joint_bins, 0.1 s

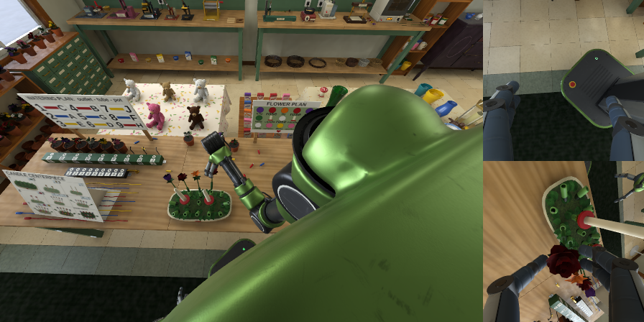R joints 2 3 115 -14 -102 -118, 499 -210 1075, -3 38 -92, -40 84 36, 46, tips 0 -32 145, 12 31 146, -12 32 146. L joints 68 -14 55 0 -87 -41, 160 231 705, 30 -34 -89, -78 -62 -3, 126, tips 0 75 145, 12 -74 147, -12 -74 147. Torso joints 816. Base. Head -42 57. Camera 109 -53 1810, 39 -36 -85, -67 -75 1

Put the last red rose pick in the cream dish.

129 128 128 129 128 127 62 128 128 128 128 128 128 128 128 128 128 128 128 128 128 128 255 128 128 128 128 128 128 128 128 128 128 128 128 128 128 128
